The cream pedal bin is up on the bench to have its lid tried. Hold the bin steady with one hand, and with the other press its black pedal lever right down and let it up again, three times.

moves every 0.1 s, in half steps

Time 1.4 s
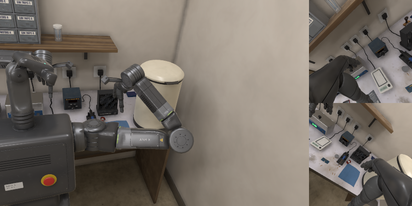C532 R481652481500600500464500593096t515488623i521606624m504606625r487607622l472604602e546647425 L398659499500600500536500407096t515512623i521394624m504394625r487393622l472396602e332610448

R498498499t504500500i500499500m500499500r500499500l499502499 L498498499
Rt516507501i501500500m500487501r500491502l497504497
Rt515517502i500498500m500487501
Rt512529503i500496501m500488500r500493501l498504498
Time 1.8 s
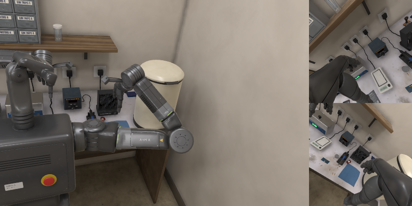C532 R481652481500600500464500593085t529499625i521604625m504595626r487599623l470606601e546647425 L398658499500600500536500407096t515512623i521394624m504394625r487393622l472396602e332610448

Rt507531501m500493499r500496500
Rt505530498i500495501r500497499l499504497
Rt505530494r500497499l498506496
Rt505528492i500496501r500496499l498506495
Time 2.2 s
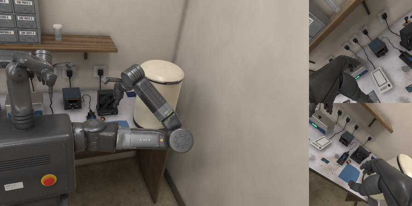C532 R481652481500600500464500593041t536538623i521598626m504589625r488594622l468613597e546647425 L398658499500600500536500407096t515512623i521394624m504394625r487393622l472396602e332610448

Rt504523491i500496500r500496499l499504497
Rt503514494i500497500r500496499l499503498
Rt502507496i500498500
Ri500496500r500499500
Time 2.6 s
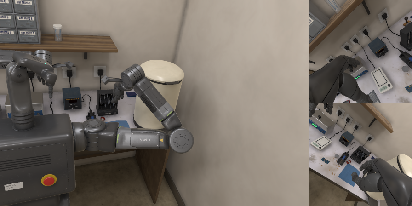C532 R481652481500600500464500593021t540556615i521594626m504589625r488590621l467614595e546647425 L398658499500600500536500407096t515512623i521394624m504394625r487393622l472396602e332610448

Rt502501499
hold
Rt502500500i500497499
Rt502500500
R496496499
Rt502500499
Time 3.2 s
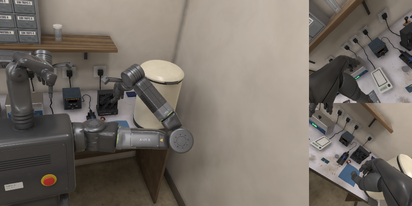C532 R481652481500600500464500593018t543556615i521588625m504589625r488590622l467614595e546647425 L398658499500600500536500407096t515512623i521394624m504394625r487393622l472396602e332610448

R496496499t502500499
hold
Rt502500499
R503500500t505500499 L500500500501500498500
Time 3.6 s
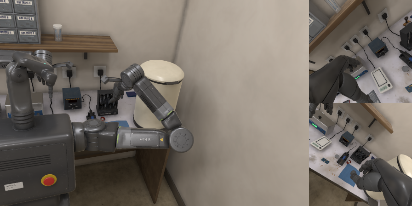C532 R481652481500600500464500593017t546556614i521588625m504589625r488590622l467615594e546647426 L398658499500600500536500407096t515512623i521394624m504394625r487393622l472396602e332610448

R517504502500506506500t511501496l500499500 L507500504502500494500
R537510506499510513500t517502492l500499501 L515500507502502489500
R557514510500514518500t518500492 L525502511504502483500
R569520515500518521500t518501490 L531502516507502480500
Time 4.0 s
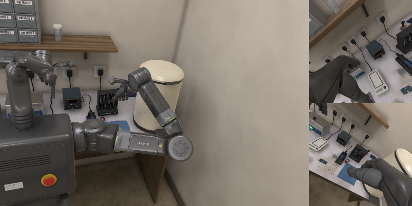C532 R488654482492600500470498595016t563558606i521588625m504589625r488590622l467615594e546650415 L401659501507600502535499407096t515512623i521394624m504394625r487393622l472396602e331612449

R579522519499520523500t517502488 L537502519507502477500
R587524522497522524500t516503487 L538504520507502474500
R590524525499522526500t515504485e487536457 L540506521508502472500
R588524526499522526500t512506484e490530472 L538506520508504472500
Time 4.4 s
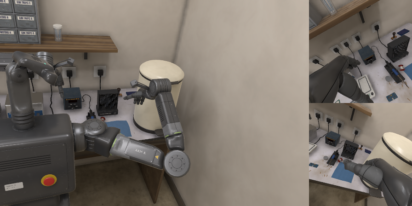C532 R505659487474596501485495599013t584561591i521588625m504589625r488590622l467615595e543658402 L410660505525597507534498406096t515512623i521394624m504394625r487393622l472396602e331617452

R589522529497522524500t509508484e495526485 L540504518508504472500
R587522531499522523500t504506489 L538504520509502474500
R586522532499524523500 L540504521508502475500
R583522535496524523500t501502497 L538506520507502474500
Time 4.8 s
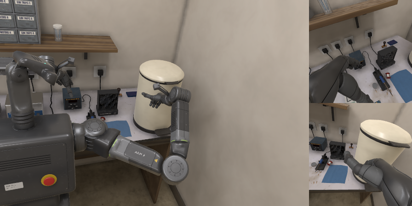C532 R524664493457590506502495600005t593569575i521588625m504589625r488590622l467615595e542662400 L420661510542590511531497405096t515512623i521394624m504394625r487393622l472396602e332623455

R582520540496522523500t500501498 L538506520508502472500e507524514
R581520544497522524500 L538506520508502472500e509526514
R580520545497524524500t500500499 L540506521508502472500
R576520547496522523500 L540506521507504474500
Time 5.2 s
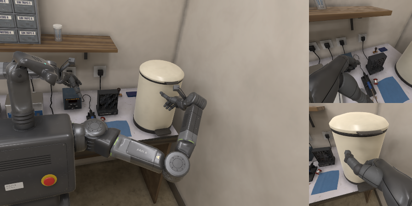C532 R541669502442581511519500598004t593570573i521588625m504589625r488590622l467615595e544662405 L429662514559579515529496404096t515512623i521394624m504394625r487393622l472396602e333629458

R572518552496524523500t500500501 L541506520509504474500
R566518555497524524500 L538506520509502474500
R561520558496524526500 L538506520508502472500
R557520563495524524500t501499500 L540506521507502474500
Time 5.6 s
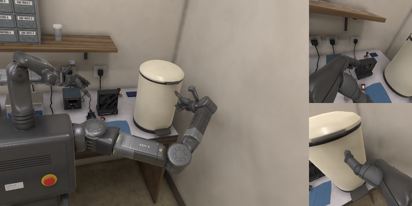C532 R555673514431569520534508594004t593569574i521588625m504589625r488590622l467615595e546662416 L439663519573566517526497404096t515512623i521394624m504394625r487393622l472396602e335639461

R550518567495524524500t501499500 L540506521507502474500e522540514
R541518572495524524500 L541506520508502472500e526528512
R531518574495526524500 L541508520508502472500e525526511
R523516578495526524500 L541508520508502472500e529540512
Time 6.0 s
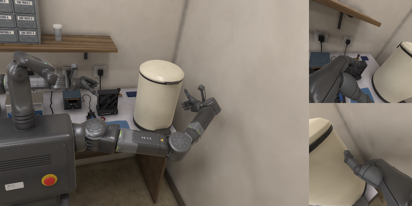C532 R564677530423557530547519586005t594569574i521588625m504589625r488590622l467615595e546660431 L448664523585550519524497403096t515512623i521394624m504394625r487393622l472396602e339646464

R513514583496524523500 L540506518508502475500
R502514586496524523500 L541504520508502475500
R491516587493524523500 L540506521508502472500
R482514585493522523500 L541508520508502472500
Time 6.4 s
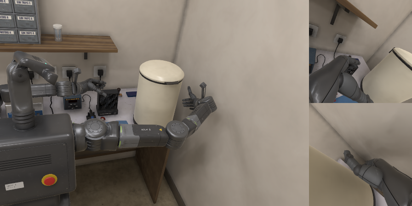C532 R566680548420544541557532576005t594568574i521588625m504589625r488590622l467615595e544658446 L458665528593532520521498402096t515512623i521394624m504394625r487393622l472396602e346658466

R473512580496520520500 L538506517508502475500
R470510572496518517500 L535504515507502480500
R470506559495516515500 L529502512506502481500e541544496
R471502549498512511500 L523502510504502483500
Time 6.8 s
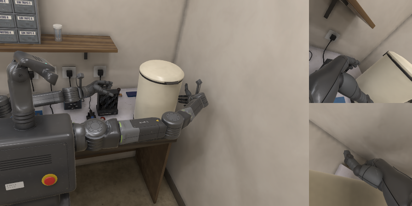C532 R561683565420535550561543567006t594568574i521588625m504589625r488590622l467615595e540655457 L466666532597517519519499402096t515512623i521394624m504394625r487393622l472396602e354671465

R475502534498508509500t500499500 L516502506503500487500
R482500521499506504500 L510502504
R491498508t500500501 L506498500503500497500
L500496497501500498500
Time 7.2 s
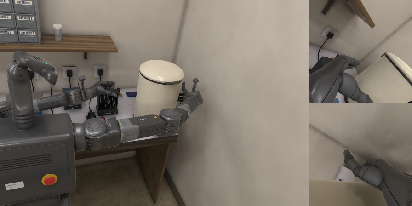C532 R557684571421532553562546564006t594568574i521588625m504589625r488590622l467615595e538655461 L469667533598511519519500402096t515512623i521394624m504394625r487393622l472396602e358676464

R497494495500500500500t500500501
Rt501499501
hold
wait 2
L498496496
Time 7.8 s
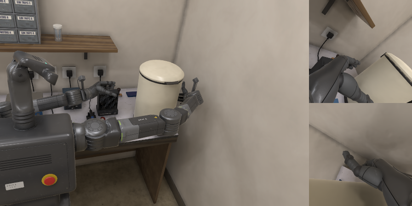C532 R557684571421532553562546564007t595567576i521588625m504589625r488590622l467615595e539655461 L468667533598510519519500402096t515512623i521394624m504394625r487393622l472396602e358676464

R498494493 L498494496
hold
R497494495t499499500
hold
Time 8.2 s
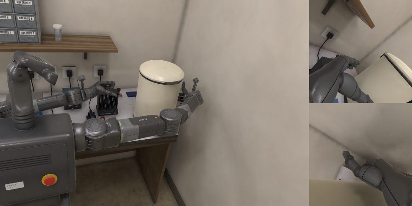C532 R557683570421532553562546564007t595566576i521588625m504589625r488590622l467615595e539655461 L468666533598510519519500402096t515512623i521394624m504394625r487393622l472396602e358676464

Rt499499501
R491496492t499501501
R483496486t498501501
R476494479
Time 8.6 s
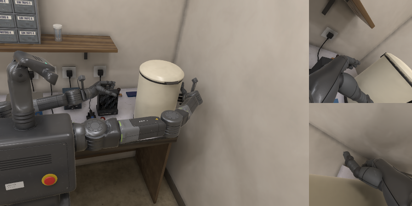C532 R555683569422532553562546564007t593567577i521588625m504589625r488590622l467615595e540655458 L468666533598510519519500402096t515512623i521394624m504394625r487393622l472396602e358676464

R468494475499500502500t499500501
R463496473t499500501
R458496472e514512456
R453496472t504495501e513514458
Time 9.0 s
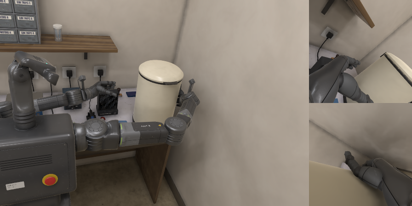C532 R550683564421531554562547563005t591569576i521588625m504590625r489593621l467615595e543657449 L469667533598511519519500402096t515512623i521394624m504394625r487393622l472396602e358676464

R446494474501498498500t506491500r498496500e510512461
R449494477t506491500r497493501 L494494495
R456494483t506491499r497489501 L494496495
R470496492t506491499m500497501r497488501
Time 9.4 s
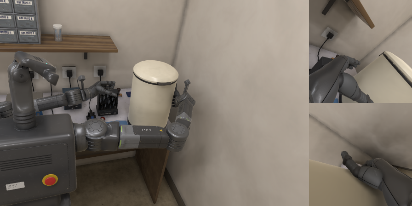C532 R543683560421531554562547564013t598561575i521588625m504590625r486593621l467615595e545659442 L468666533598510519519500402096t515512623i521394624m504394625r487393622l472396602e357676464

R480498496t506491499m500497501r498487500 L498498499
R487498497
hold
Rt493511501m500502499r505502500l497499500
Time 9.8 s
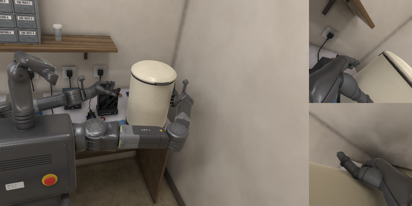C532 R542683560422532553562546564019t603554574i521588625m504587626r485588622l467614595e545659441 L468666533598510519519500402096t515512623i521394624m504394625r487393622l472396602e357676464

Rr506504500
R496496499r506505500l498500500 Li500497499m500496500r500497499l499498499
Rt496505501 Li501494498m500487497r498487495l497496498
Rr499499500 Li502495498m500487496
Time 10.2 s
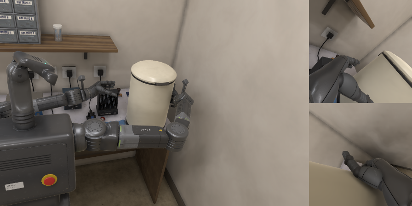C532 R541683560421531553561547564008t595566576i521588625m504590625r491593622l464614595e545659441 L468666533598510519519500402096t515512623i522391623m504385624r486385619l470394601e357676464

Rr497498500 Li502495498m501487496r498488494l497496498
Rt499500501r497498500 Li501495498m501487495r499488493l498496497
Li501495497m500487494r499490494l499496497
Rr499499500 Li501495497m500487493r499493496l498494496
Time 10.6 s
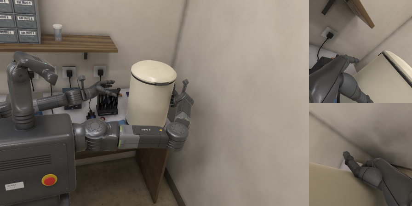C532 R542683560421531553561547564008t594566577i521588625m504590625r488591622l464614595e545659441 L469666533598510519519500402096t515512623i523387621m504369617r485371611l468389598e358676464

Rt499499501 Li501495497m500488492r500497498l498494495
Lm500490493
R497496497t499500501 Lm500493495l499497497
Rt499501501 Li500495497m500496497l499497497
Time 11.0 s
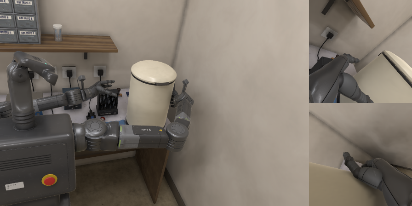C532 R542683560421531553561547564008t592566578i521588625m504590625r487590622l464614595e545659441 L468666533598510519519500402096t515512623i524386621m504357609r485369610l466385595e358676464

Rt499501501 Li500495497m500497498l499497497
Lm500497498
Rt500499500 Li500495497
Rt500501500i500504500m500501500 Lm500498499
Rt493512499i501516497m500510500r500504500 Li501495497m500498499
Rt482526496i503536488m500529499r499514499l499502498 Li501495497m500498499
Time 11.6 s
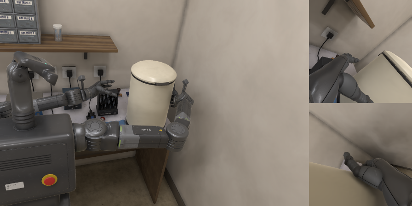C532 R542683560421531553561547564009t591569578i521594625m504592625r487591622l464614595e545659441 L468666533598510519519500402096t515512623i523384620m504352607r485369610l466384593e357676464

Rt471532496i505545477m500550487r497537490l498502497 Lm500497498
Rt470526496i504535477m500549478r496542483l497505494 Li500495497m500497498
Rt480513499m500527484r497531483l497507492 Li500495497m500497497
Ri501508492m500510491 Li500495497m500497497
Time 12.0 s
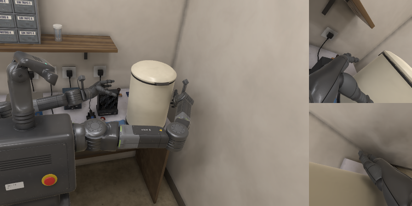C532 R542683560421531553561547564026t559602574i526640600m504647608r484635607l461619589e545659441 L468666533598510519519500402096t515512623i524383619m504349604r485369610l466384593e357676464

Rt496502501m500506494r499509492l499504496 Li500495497m500498498
Li501495497
R502500491501496496500r499505495 L500498494500502500500i501495497
R506506481505492491500 L502500491500504500500i501495497
